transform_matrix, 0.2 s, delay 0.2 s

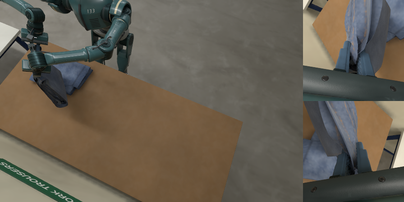R 479 -104 410, 59 -23 -78, 46 -69 56, 13. L 569 -34 409, 2 -62 -79, -47 69 -55, 13. Base. Camera 754 678 1181, -30 -11 -95, -35 93 0
right matrix: 0.665 0.463 0.586 0.479 0.686 -0.689 -0.234 -0.104 0.295 0.557 -0.776 0.410; gripper: 0.013
left matrix: -0.885 -0.466 0.022 0.569 -0.379 0.691 -0.615 -0.034 0.271 -0.553 -0.788 0.409; gripper: 0.013
base: 0.000 0.000 0.000

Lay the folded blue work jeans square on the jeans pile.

right matrix: 0.666 0.458 0.589 0.478 0.684 -0.691 -0.236 -0.104 0.299 0.560 -0.773 0.411; gripper: 0.006
left matrix: -0.887 -0.461 0.026 0.569 -0.377 0.692 -0.616 -0.034 0.266 -0.556 -0.787 0.410; gripper: 0.006
base: 0.000 0.000 -0.246
